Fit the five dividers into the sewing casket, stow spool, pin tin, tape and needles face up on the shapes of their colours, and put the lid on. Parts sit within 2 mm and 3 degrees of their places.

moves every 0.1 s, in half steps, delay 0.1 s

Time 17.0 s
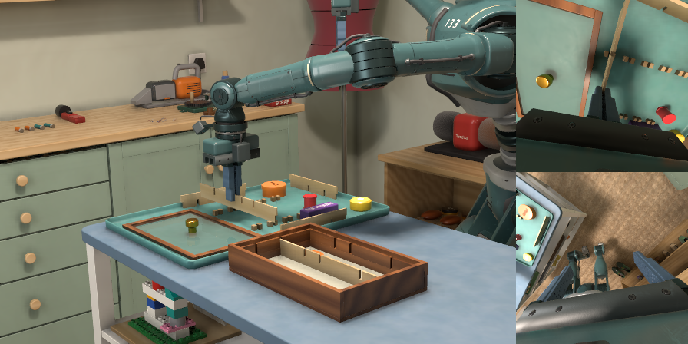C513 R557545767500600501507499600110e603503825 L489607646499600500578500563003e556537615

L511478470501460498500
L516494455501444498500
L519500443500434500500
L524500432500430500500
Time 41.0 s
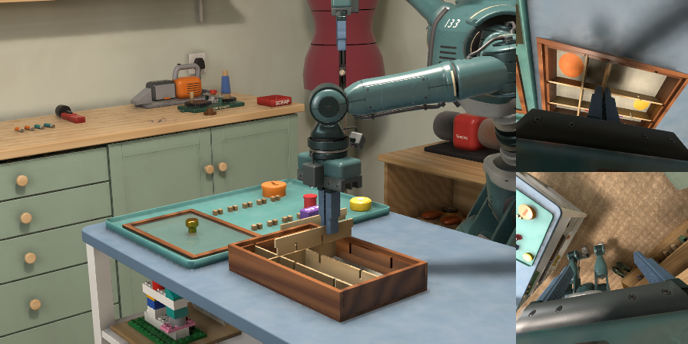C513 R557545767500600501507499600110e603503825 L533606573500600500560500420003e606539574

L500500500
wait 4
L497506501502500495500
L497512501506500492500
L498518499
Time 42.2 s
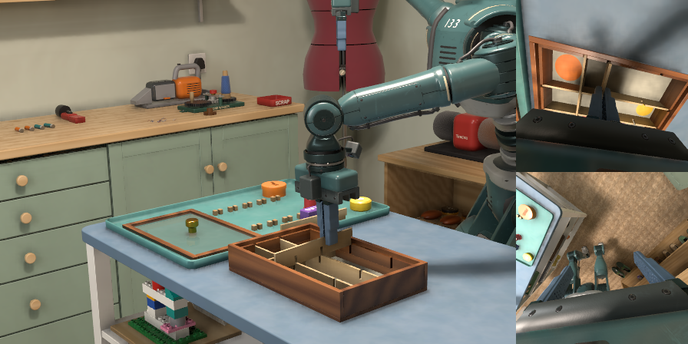C513 R557545767500600501507499600110e603503825 L533610573504600503560500420003e603539575

L500516500
hold
L498504499
L498508499
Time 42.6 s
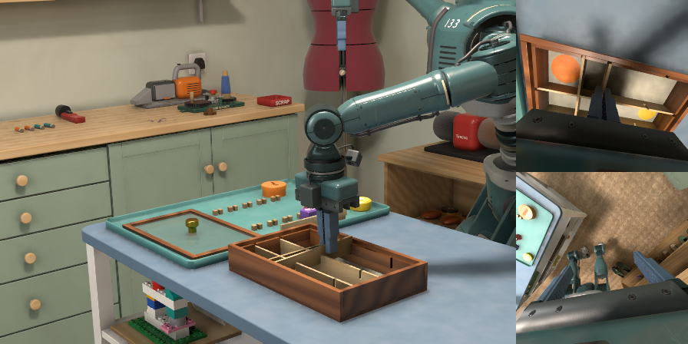C513 R557545767500600501507499600110e603503825 L533614573504600503560500420003e602539575

L500512500498500504500
L502514501496500505500
L502512501496500505500
L499512502
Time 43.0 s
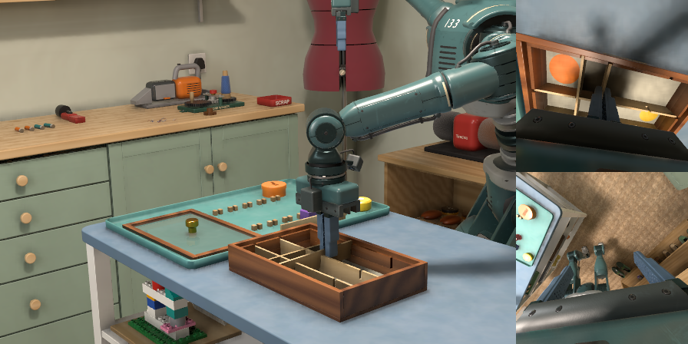C513 R557545767500600501507499600110e603503825 L533616573501600501560500420003e603540575

L502512501
hold
hold
L500504500500500500511
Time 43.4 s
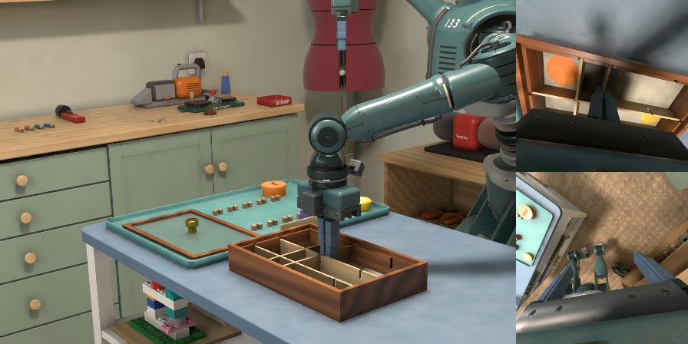C513 R557545767500600501507499600110e603502825 L533617573500600500560500420003e603540575

L500502500499500502500
L500486500
L500466500500498500508
L500450504
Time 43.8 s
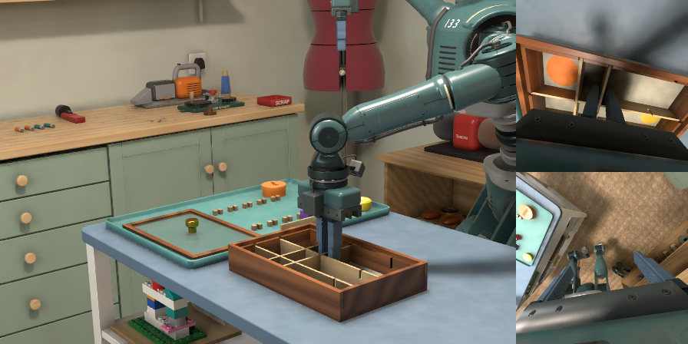C513 R557545767500600501507499600110e603503825 L533616573500600500560500420018e604540575

L500446511
L500462535
L501482562
Re500500500 L501494581e492490503
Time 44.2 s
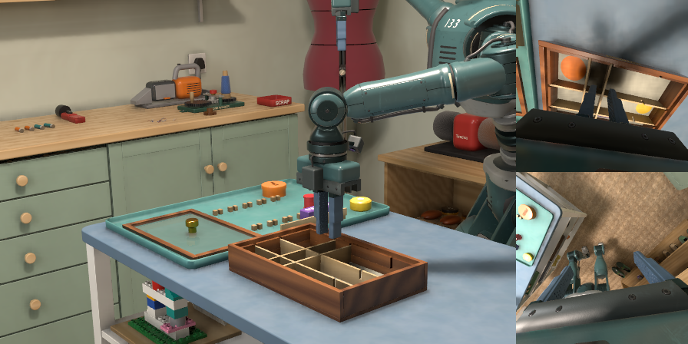C513 R557545767500600501507499600110e603503825 L533606579500600500561500421022e606539574

L502496593
L499494598
L501496599
L501496599
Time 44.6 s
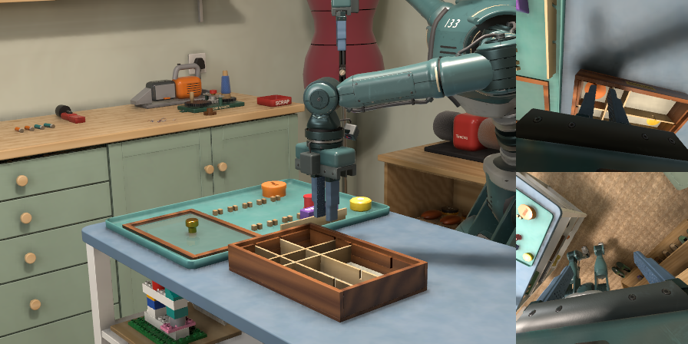C513 R557545767500600501507499600110e603502825 L533605596500600500561500421022e603537575

L502496597
L500494597
L501494590e456488520
L501498566e463488518
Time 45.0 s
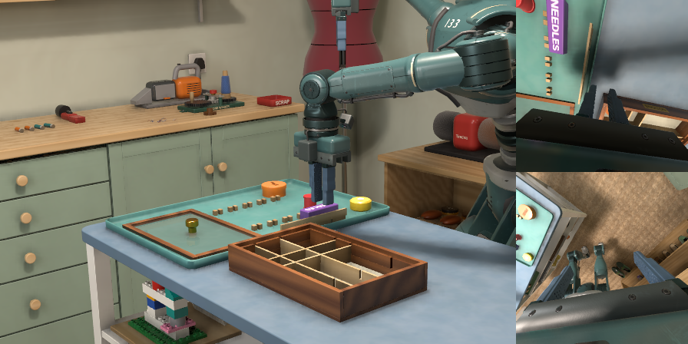C513 R557545767500600501507499600110e603502825 L533604618500600500561500421022e594536578

L501498542
L500498520
hold
hold
